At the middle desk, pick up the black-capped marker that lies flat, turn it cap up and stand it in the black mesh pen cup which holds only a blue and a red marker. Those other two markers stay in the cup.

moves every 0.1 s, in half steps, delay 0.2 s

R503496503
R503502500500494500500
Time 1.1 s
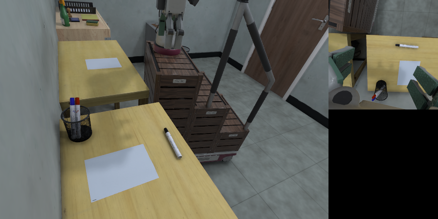C538 R507544407500600500517500401112

R504508496500486500500
R507518490500474500500
R511526485500466500500
R511532483500462500500
R511532483499462501500
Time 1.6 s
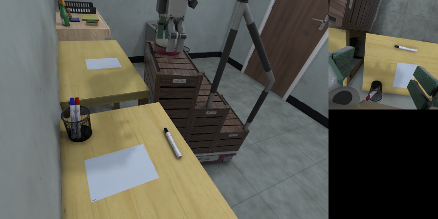C538 R508547405500600501529500404112

R511532483499462501500
R512534484500460500500
R511536483499460499500
R512538481499460499500
R511538483499462501500
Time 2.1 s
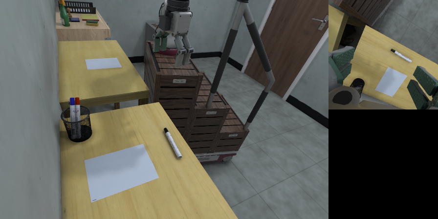C538 R510555401500600501557501418112

R512540481499462501500
R511540483500462500500
R511542483499462499460
R511544485499462499460
R509546487499460501460
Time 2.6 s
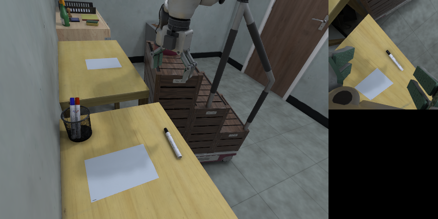C538 R513567395500600501584500445112

R508550486499460501500
R508550486500462500460
R509552487500462500460
R509554487500462500470
R508556488497460500500
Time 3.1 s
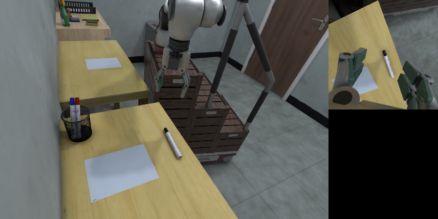C538 R514580390500600501597500477073

R507558490497460500500
R507558493500460500500
R505560494500462500500
R505564494500462500500
R504566496497462500500
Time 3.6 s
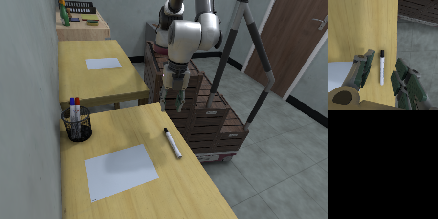C538 R516596387500600501599500512047

R503566497497470500500
R501560501
R503544503500496500500
hold
hold
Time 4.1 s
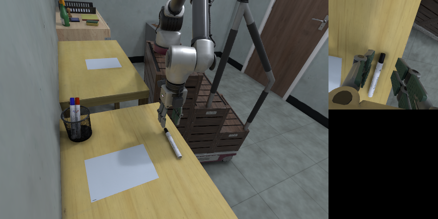C538 R516611386500600500594500535047

hold
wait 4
R502494504
hold
hold
hold
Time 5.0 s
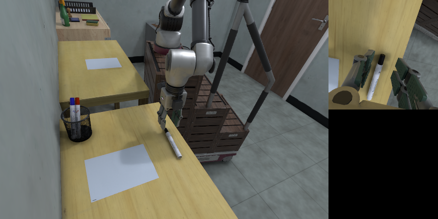C538 R517614386500600500594500535047

R499516499
R496534496
R496544496
R499538499
R501528501
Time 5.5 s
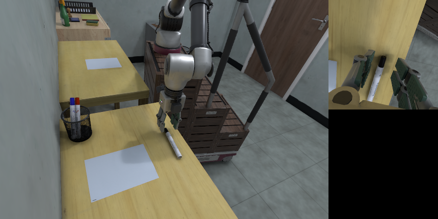C538 R516617386500600500594500535047

R501518501
R501506501
R501500501
hold
R501496501500500500460
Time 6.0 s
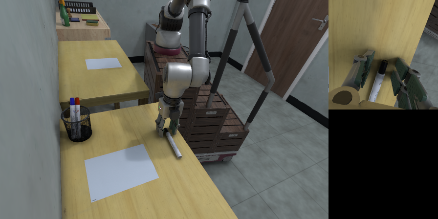C538 R516625385500600500594500535047

R501496501500500500460
R501496501500500500460
hold
R500496503500500500460
R500496503500500500471
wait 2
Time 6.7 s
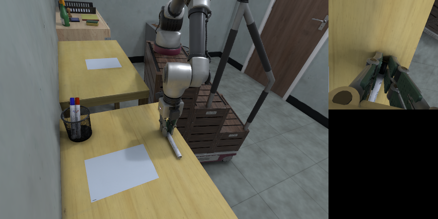C538 R516625386500600501594500535015

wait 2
R499478501503498506500
R496456502508494512500
R490434502514490521500
R482426502518486528500
R470424500522484532500
R463424501524482533500
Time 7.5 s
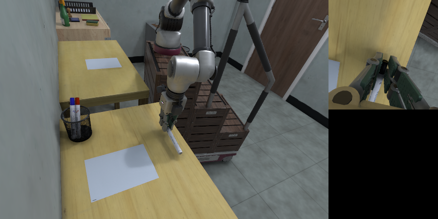C538 R514616386491599507591506540015

R456426500522482532500
R449426499521482533500
R441428500523484534500
R438432500523484534500
R432436500524484533500
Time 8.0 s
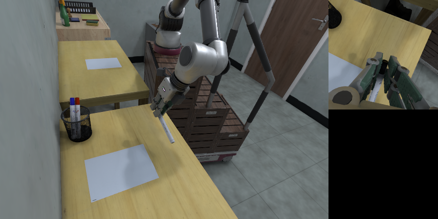C538 R503597385463590522581520556015

R429438500524482533500
R426438497524482533500
R423440497521482533500
R421446497521484533500
R421450497523482534500
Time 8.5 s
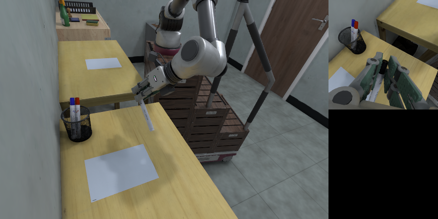C538 R486581384437571531565527571015

R423454497524482533500
R423456497524482533500
R422460499521482533500
R426464497521482533500
R428468499523482534500
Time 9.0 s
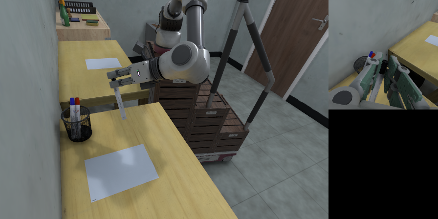C538 R466570383416545531546526585015

R432474497524482533500
R436480498524482533500
R445482498522484532500
R455486499518486528500
R467492500514488521500
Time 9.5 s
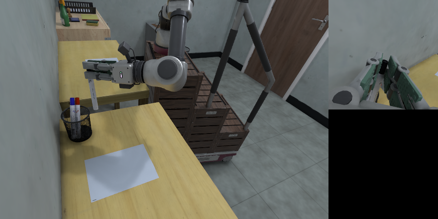C538 R449563382404514524526518595015

R483496501508492512500
hold
hold
hold
R500514503
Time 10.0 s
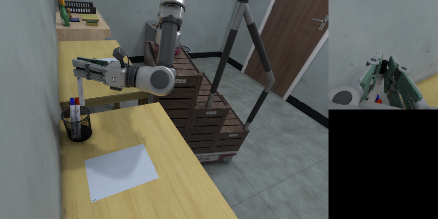C538 R443562382402500517517513598015

R499532501
R499554499
R500562494
R501570493
R501570493
R500570494
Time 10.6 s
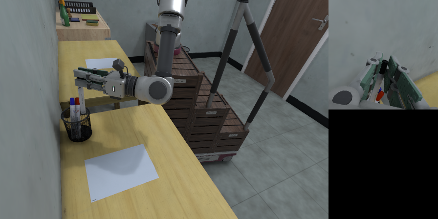C538 R442572381402500518518513598015

R500568494
R501556496
R501540496
R501524499
R500514500
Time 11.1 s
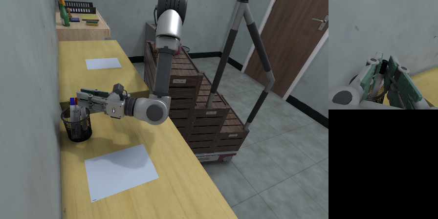C538 R442590379402500518518513598015

R501506501
hold
hold
R501498501500500500513
hold
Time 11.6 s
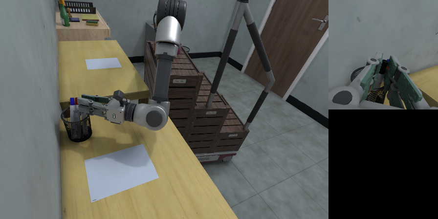C538 R442594378402500518517513598015

hold
hold
hold
hold
R510490501
R525482499
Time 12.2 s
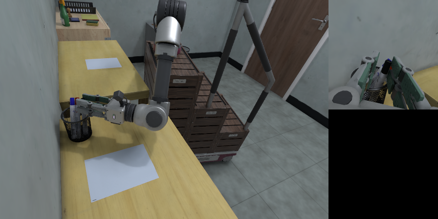C538 R442595378402500518517513598028

R542468495
R556450495
R562434492500500500540
R559424492500500500540
R549428494500500500540
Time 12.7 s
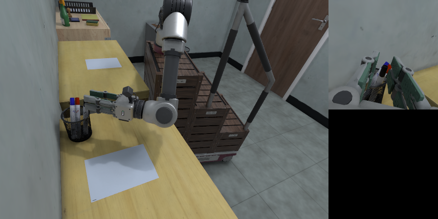C538 R451588377401500517517513598028

R537436496500500500540
R523454499500502500540
R510476501500502500540
R504492501500500500538
hold
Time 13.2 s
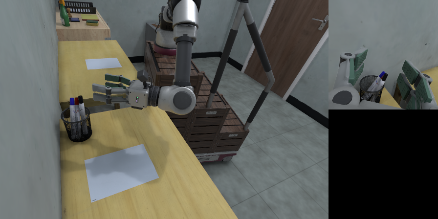C538 R460573375402501518518513598084

hold
hold
hold
hold
hold
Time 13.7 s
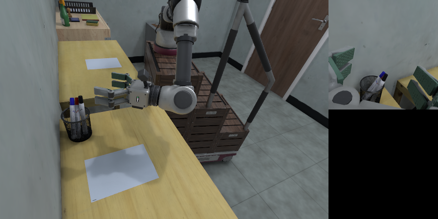C538 R460573375402501517517512598112

hold
hold
hold
hold
hold
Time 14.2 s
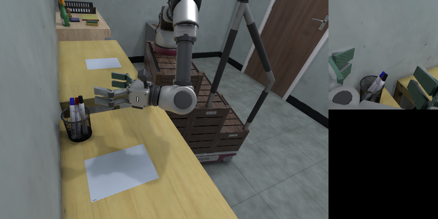C538 R460573375402501517517512598112

done
